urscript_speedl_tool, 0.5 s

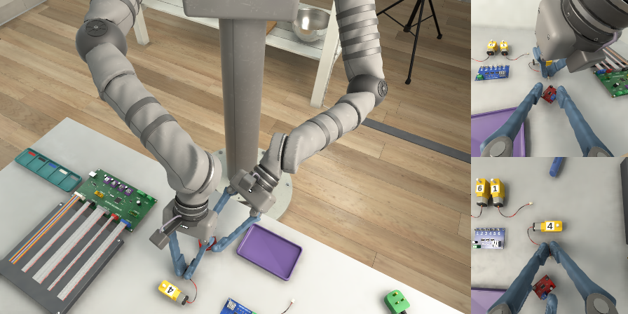R -116 708 243, -15 91 -39, -94 0 35, 3. L -59 689 305, -65 51 -56, -66 0 75, 31. Camera 724, -1 79 61, 100 1 0

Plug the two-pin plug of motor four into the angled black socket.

speedl(in_tool([0.001, 0.000, -0.002, 0.00, 0.00, 0.00]), a=5) # right
rq_move(255) # right
speedl(in_tool([0.000, 0.000, 0.000, 0.00, 0.00, 0.00]), a=5) # left
rq_move(255) # left
